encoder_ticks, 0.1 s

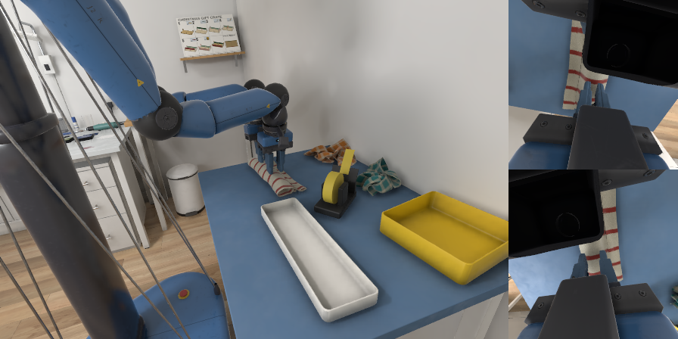R joints -26 16 76 8 -90 -70, 485 17 54, -2 14 -99, 99 12 0, 25. L joints -11 7 89 8 -93 -72, 475 110 54, 1 -14 -99, -99 -11 0, 11. Torso joints 753. Base. Camera 275 -688 397, 18 89 -42, 97 -24 -10
1750,2235,2912,2134,1025,1246,25,1924,2124,3061,2135,986,1229,11,753,0,0,2048

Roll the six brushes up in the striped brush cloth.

1749,2234,2911,2135,1026,1247,57,1924,2122,3062,2135,986,1230,51,753,0,0,2048
